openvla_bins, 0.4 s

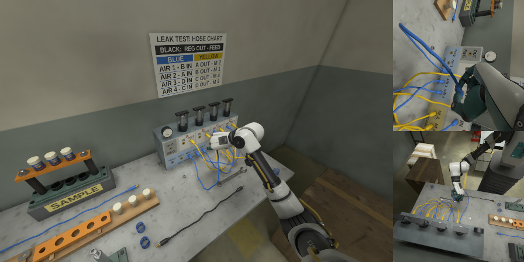R 98 81 709, -1 24 97, -99 11 -4, 4, tips 18 34 107, 19 59 109, 6 45 62, -11 44 55, -22 42 51. Base. Head -22 33. Camera 1500, 0 -83 -56

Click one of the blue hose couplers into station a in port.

64 119 123 151 68 86 0 128 128 128 128 128 128 128 128 128 128 128 128 128 128 128 128 128 128 128 128
